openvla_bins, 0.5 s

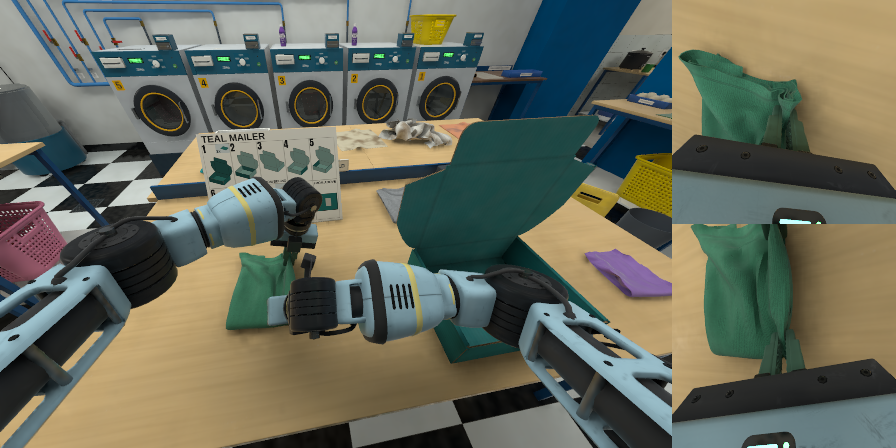R -107 196 511, -35 37 86, 93 1 38, 8. L -131 102 622, -26 78 57, 95 11 29, 8. Base. Head 0 42. Camera 512, 0 -74 -67

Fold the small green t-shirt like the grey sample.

125 118 118 128 128 128 15 126 118 118 128 128 128 10 128 128 128 128 128
